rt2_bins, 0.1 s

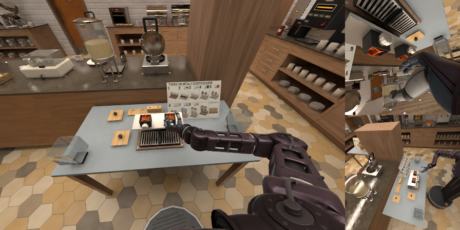R 511 -115 300, 99 0 17, 12 69 -71, 48, tips 12 9 105, 20 69 106, 5 69 106, -8 34 55, -18 33 50. Base. Head -14 46. Camera 129 -23 712, 68 -17 -72, -25 -97 0

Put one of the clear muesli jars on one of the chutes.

0 131 121 125 140 136 119 105 128 128 128 128 128 128 128 128 128 128 128 128 128 128 128 128 128 128 128 128
